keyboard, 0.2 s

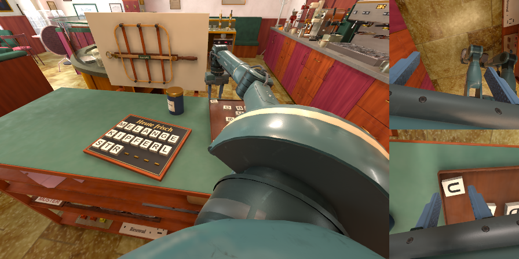R 107 364 709, -1 100 0, 99 1 12, 46. L -430 222 -211, 0 100 0, 57 0 82, 110. Base. Head -55 40. Camera 413, 0 64 77, 100 0 0

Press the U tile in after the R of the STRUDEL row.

R> d1 f1 w1
